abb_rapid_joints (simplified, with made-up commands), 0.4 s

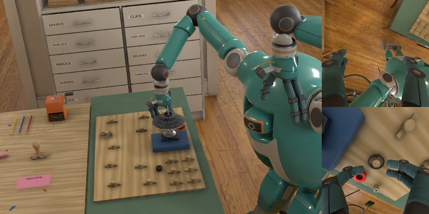R joints 56 118 -67 126 97 -54 95, 305 -454 43, -1 1 -100, 37 -93 -1, 46, tips 0 -32 130, 12 31 130, -12 31 131. L joints 29 137 28 96 -36 112 -56, 302 319 470, 0 0 -100, 0 -100 0, 126, tips 0 75 145, 12 -74 147, -12 -74 147. Torso joints 435. Base. Camera 1024 1226 1092, -34 -81 -47, -90 42 -7
T_ROB_R: MoveAbsJ [56.1,117.8,-66.9,126.4,96.5,-53.6,95.1], v10, fine, tool0;
T_ROB_R: g_MoveTo 45.7;
T_ROB_R: Set_thumb [0.0,-32.2,129.5];
T_ROB_R: Set_index [11.5,30.6,130.5];
T_ROB_R: Set_middle [-11.5,30.7,130.6];
T_ROB_L: MoveAbsJ [28.6,137.1,27.8,95.5,-35.5,112.0,-56.1], v10, fine, tool0;
T_ROB_L: g_MoveTo 126.1;
T_ROB_L: Set_thumb [0.0,75.1,145.4];
T_ROB_L: Set_index [11.5,-74.1,146.5];
T_ROB_L: Set_middle [-11.5,-74.1,146.5];
Set_torso [435.1];
Set_base [0.0,0.0,0.0];

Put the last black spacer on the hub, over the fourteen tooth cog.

T_ROB_R: MoveAbsJ [55.4,117.1,-67.3,126.2,95.1,-52.6,96.3], v20, fine, tool0;
T_ROB_R: g_MoveTo 45.9;
T_ROB_R: Set_thumb [0.0,-32.0,129.9];
T_ROB_R: Set_index [11.5,30.9,131.3];
T_ROB_R: Set_middle [-11.5,30.6,130.0];
T_ROB_L: MoveAbsJ [28.6,137.1,27.8,95.5,-35.5,112.0,-56.2], v10, fine, tool0;
Set_base [-0.1,-0.2,0.0];
